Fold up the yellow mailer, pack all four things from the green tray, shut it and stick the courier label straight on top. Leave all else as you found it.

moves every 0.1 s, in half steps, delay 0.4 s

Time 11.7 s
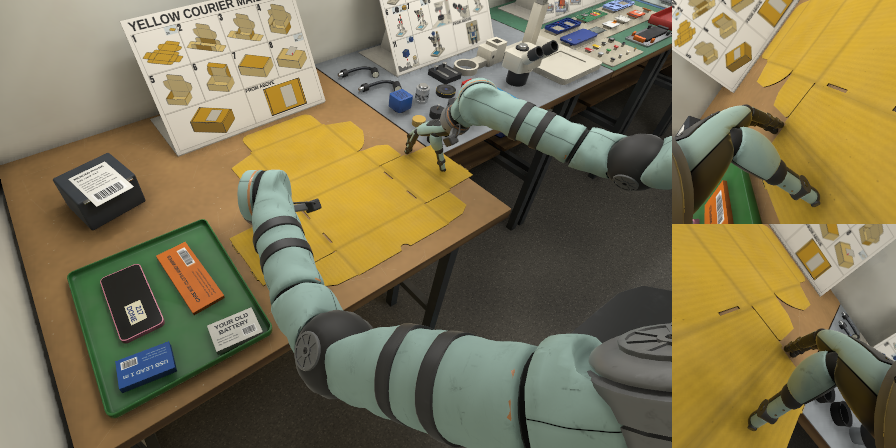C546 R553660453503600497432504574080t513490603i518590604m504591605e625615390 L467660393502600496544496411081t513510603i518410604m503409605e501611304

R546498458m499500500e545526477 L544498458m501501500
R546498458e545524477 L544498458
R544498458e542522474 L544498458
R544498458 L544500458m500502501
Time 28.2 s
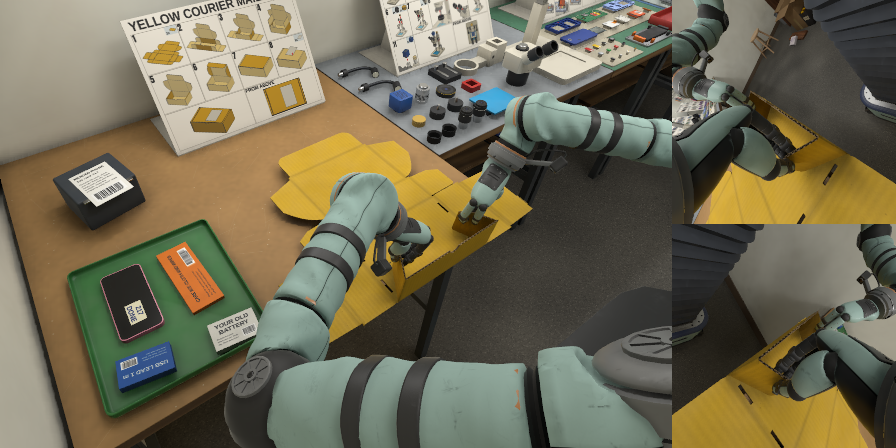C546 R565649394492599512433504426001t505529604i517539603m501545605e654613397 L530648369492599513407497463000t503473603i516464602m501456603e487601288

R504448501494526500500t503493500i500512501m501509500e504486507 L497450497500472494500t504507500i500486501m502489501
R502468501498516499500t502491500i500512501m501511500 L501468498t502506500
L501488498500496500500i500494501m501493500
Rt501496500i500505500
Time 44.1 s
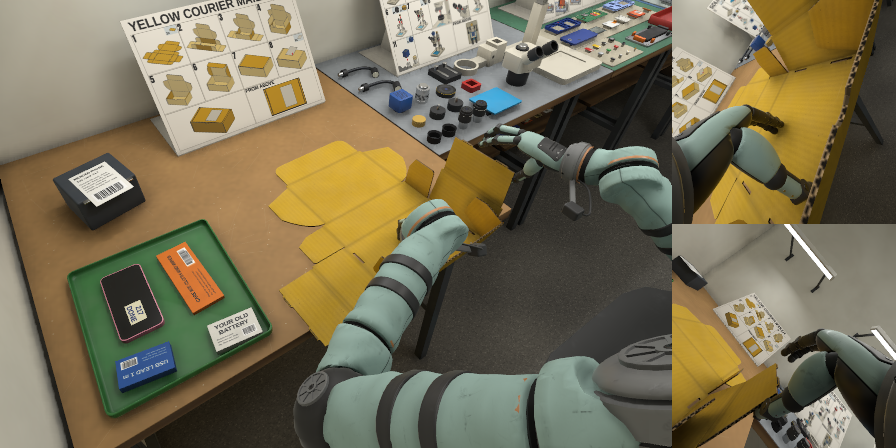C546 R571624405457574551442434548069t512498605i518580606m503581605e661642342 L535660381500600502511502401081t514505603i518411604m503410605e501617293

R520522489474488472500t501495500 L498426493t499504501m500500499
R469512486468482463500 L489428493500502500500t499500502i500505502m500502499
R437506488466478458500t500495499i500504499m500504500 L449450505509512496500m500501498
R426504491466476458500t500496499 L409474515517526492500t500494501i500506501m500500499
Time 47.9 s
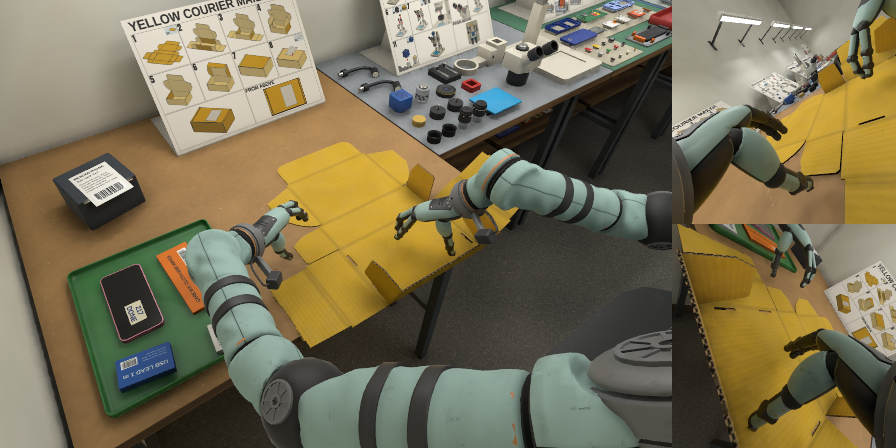C546 R541654384501600500410501545080t513489603i518590604m503590606e634631374 L482652387535586538469549418062t513498605i518423605m504424605e494610292

R505506495526500517500 L518504503516500510500
R505506497517500513500 L523502508511500507500
R504506499509500506500 L526502513505500503500
R504508501502500501500 L525496515t500498500i500503500m500503500
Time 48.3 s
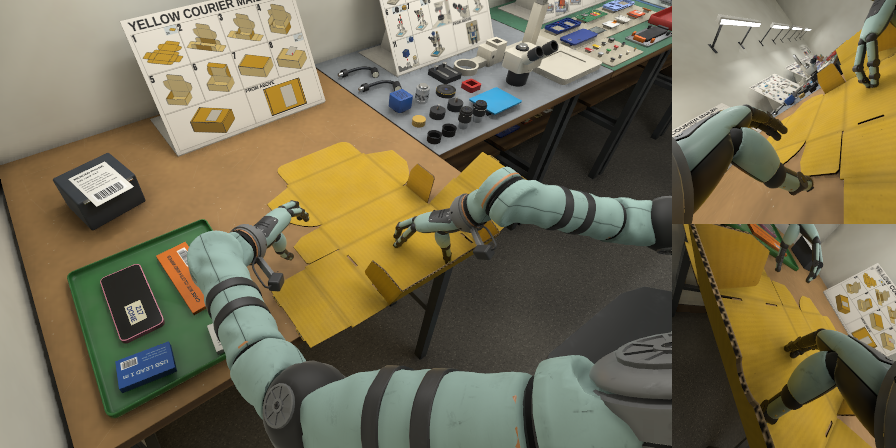C546 R541660384496600506411494544080t512489603i518589604m504590605e637632373 L483652386533585541468551420062t513498605i518423605m504424605e494611291

R503508503493500494500t502502501 L520480511494500498500t500496500i500504500m500504500
R501510504484500490500 L518462509488500497500t500501500i500505500m500505500
R500512506479500486500m501499500 L525462515485498496500i500505500m500505500
R500512506477500486500 L535470524482498497500t501496500i500503500m500501500
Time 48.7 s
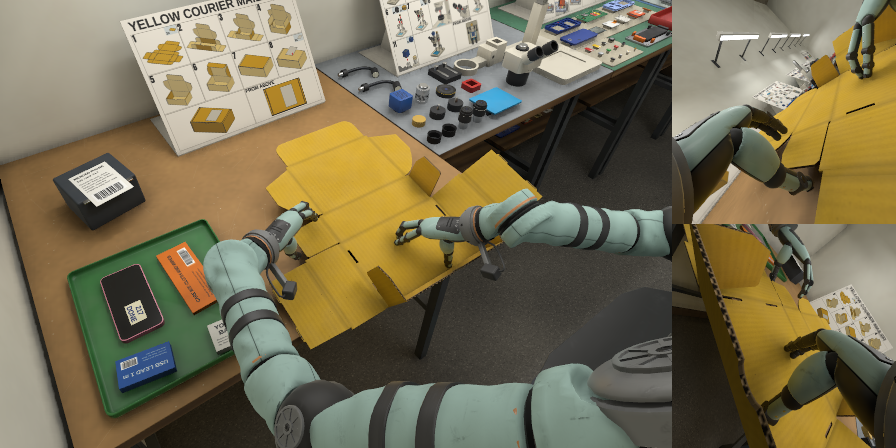C546 R541660383487597520412479543080t512489603i518589604m503590605e641634370 L487654388528583548465556425062t513498605i518423605m504424605e497615289

R501512504482500489500t503502501 L544476530484498500500t502480499i500510499m500504499
R503510503489500493500m501499501e493492511 L547478533486498505500t502473498i500514499m500506499
R504510501 L549488534492500506500t503465493i500520497m500510498
L550504532497500505500t503472493i500516497
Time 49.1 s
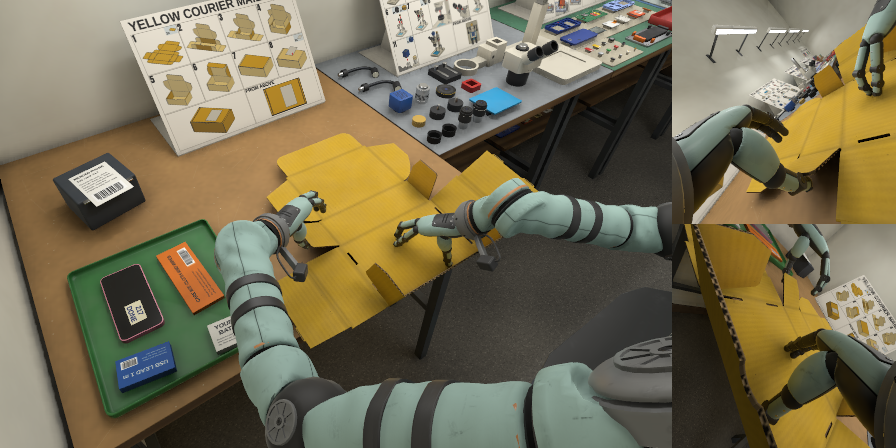C546 R541660384494599510411490544080t511489603i518589604m503590605e638633371 L491648391530586542467550420058t512499605i518428605m504428605e494612289

R502510501497500497500t502502501m501498502 L546518529497500505500t502483494i500512497m500509499
L543528526497500505500t499517504i500491503m500502502
L534536521t498524506i500488503m500500502
Rm501497502 L523534514499502502500t497529506
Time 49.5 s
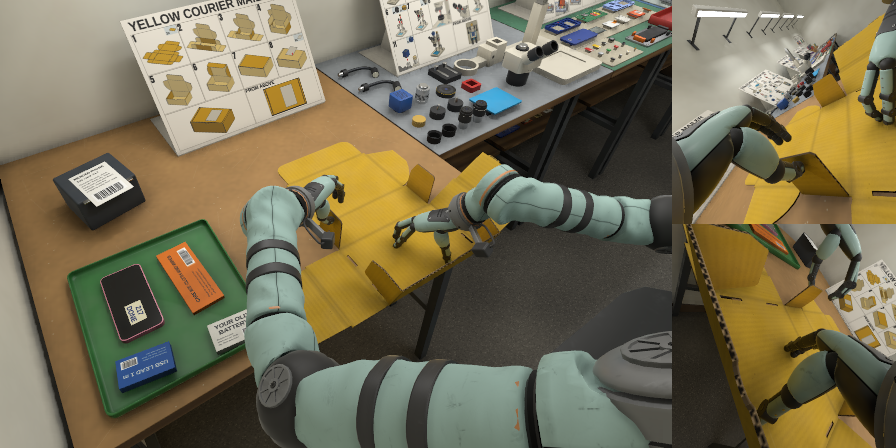C546 R541660384499600502411498545080t513489603i518590604m504591604e635631373 L501645398527590533466541415025t513476603i518442604m504435604e493607294

L503506497497514510500t497532504i500494500m500497500
Rm499496502 L482470483493530517500t496529502
Rt502500500m498495503 L468462473489540524500t496528501i500498500
Rm497494503 L461476467487542527500t495525500i500501500m500501500
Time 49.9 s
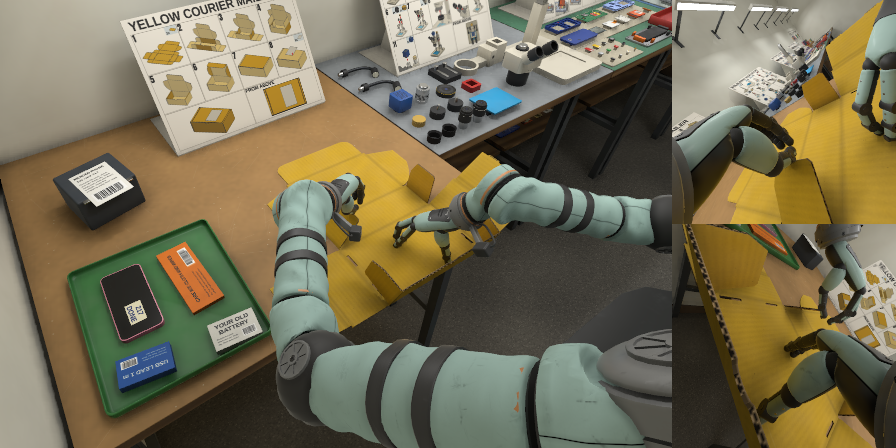C546 R541660384498600501411498545080t513490603i518590604m504591604e635631373 L511650404524592532465539415010t515464600i518444605m504440605e497609300

Rt502499500 L457494466483542526500t494526500i500501500
R501512502m496492502 L452512469479542525500t495513502i500502500m500502500
Rt502497499m496491502 L455526482480536522500t498502500i500503500m500503500
L465524491481528518500t501498500i500504500m500505500
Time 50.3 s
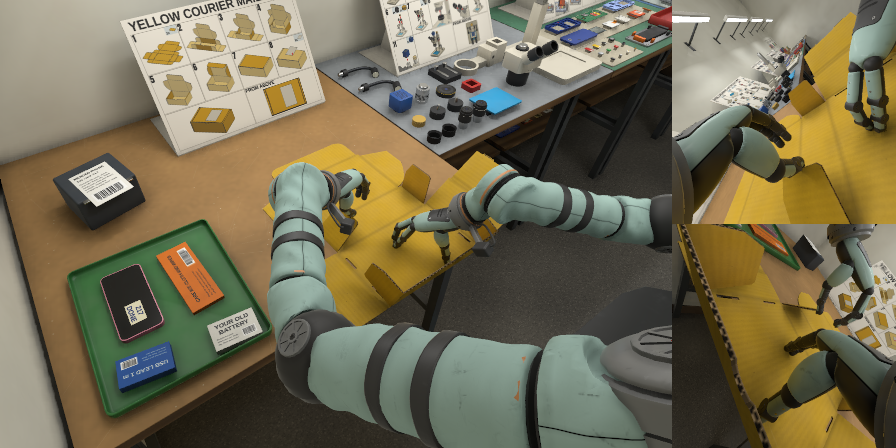C546 R541660384498600501410498544080t513491604i518590604m507593605e635631373 L509646402519595524445530422027t516477603i518438605m504438605e495604304

Rt502499500m496493502 L483514495487516511500t502498499i500504500
Lt501496500i500504500m500505500
Rm495492502 Lt501494500i500504500m500505500
Lt500494500i500504500m500505500
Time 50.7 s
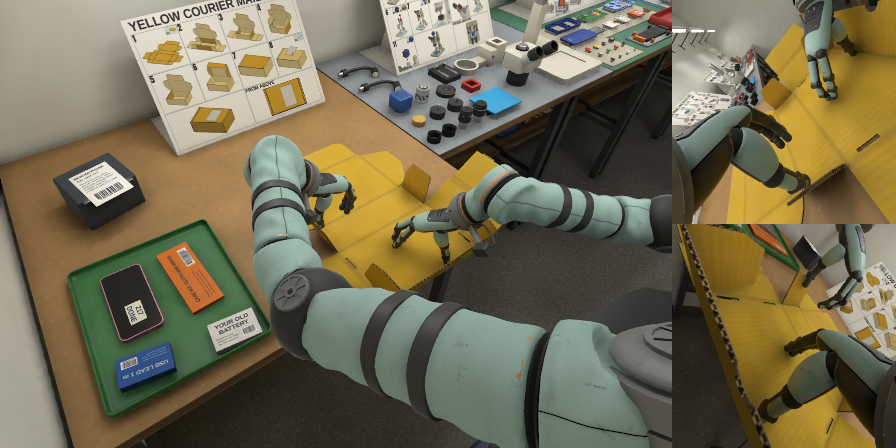C546 R541660384498600502410497544080t513490603i518590604m505591605e635631373 L500648395505600506421508439041t511493605i518440605m504440605e496596312

Lt500494500i500504500m500505500
Rm495491501 Lt500494500i500504500m500505500
Lt500495500i500504500m500505500
Rt503498499 Lt500495500i500504500m500505500
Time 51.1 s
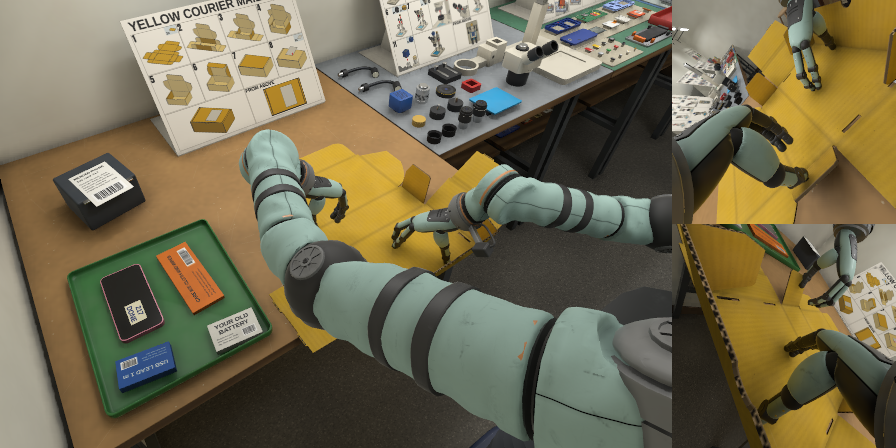C546 R541660384498600501410497544080t512490603i518590604m505591605e635631373 L497650395501600500417501445030t513488604i518445605m504445605e499594317

Lt500494500i500504500m500505500
Li500504500m500505500
Rt504499500m497491502 Lt500494500i500505500m500504500
Rt505499500 Lt500495500i500505500
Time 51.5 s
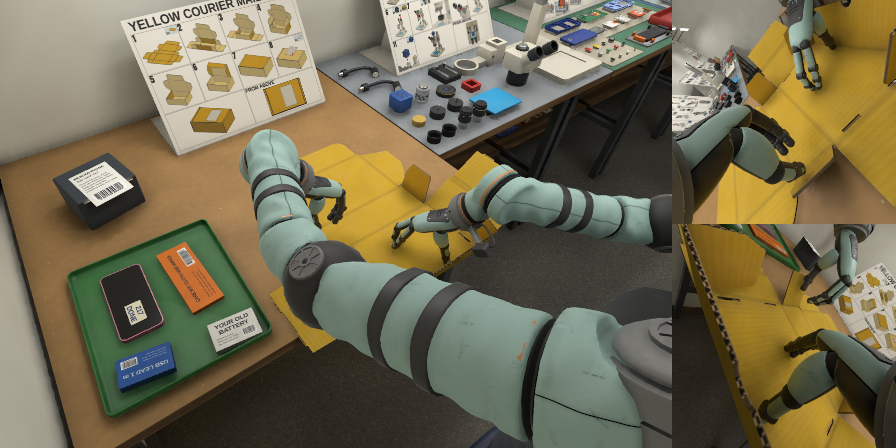C546 R540660384498600501410497543080t512490603i518590604m503591605e635631373 L497650395500600500417501445019t513482604i518449605m504451605e499594317

Lt500494500i500505500
Rt504499499 Lt500495500
Lt500495500
Rt505500500m497490503 Lt500495500
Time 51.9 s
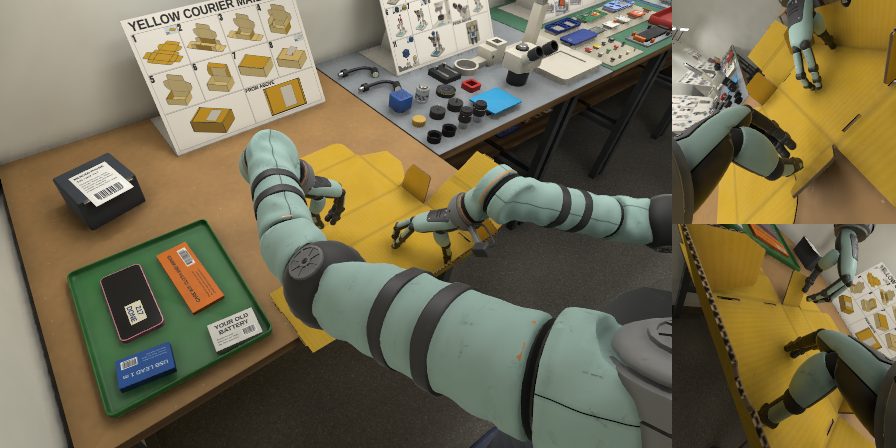C546 R540660384498600501410498543080t512489603i518590604m503590605e635631373 L497650395500600500417501445008t513476605i518454605m504457605e499594317

Lt500495500
Rt504501500 Lt500494500
Lt501490496i499507497m500503498
Rt504500500 Lt502478490i498515493m500507496
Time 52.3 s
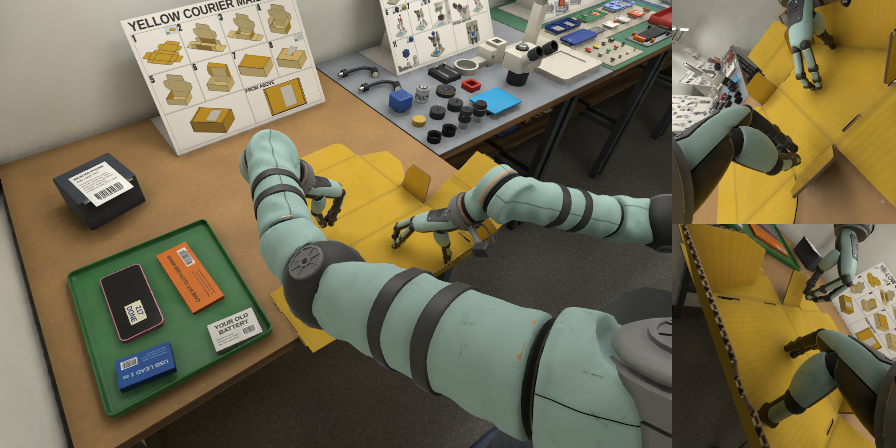C546 R541660384498600501410498543080t513489603i518590604m503590605e635631373 L497650395501600500417501445000t513470605i518458605m504458605e499594317

Rt503500500 Lt504473485i498519490m501509495
Rt504500500m498490502 Lt507463475i497526484m501512493
Rt501500499 Lt507466476
Rt502500499
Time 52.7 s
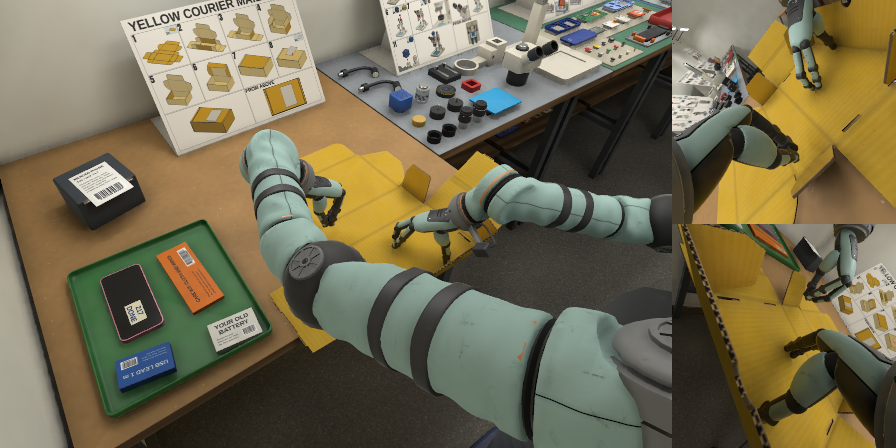C546 R541660384498600501410497543080t514491603i518590604m503590605e635631373 L497650395500600500417501445000t513466605i518458606m504458605e499594317

Rt500500499 L501494498500498500500t507469478i497522485
Rt501500500m498489502 L502474492508482494500t505478486i498514491m500506495
L506454485516466486500t503493497i499503498m500500499e447510418
L498452477520462480500t502511502i501488501m500489501
